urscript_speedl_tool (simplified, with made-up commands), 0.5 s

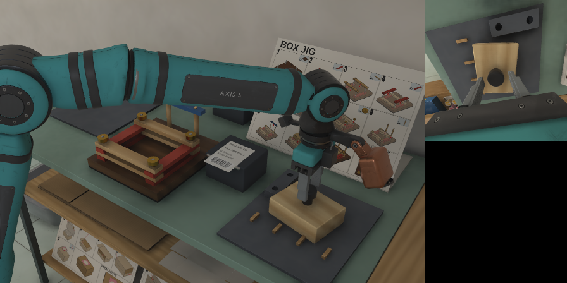R 207 634 800, 0 100 0, 60 0 80, 53. Base. Camera 730, 0 54 84, 100 1 0

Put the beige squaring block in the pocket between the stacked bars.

speedl(in_tool([0.000, 0.000, 0.020, 0.00, 0.00, 0.00]), a=5)
rq_move(132)
set_base([0.000, 0.000, 0.000])
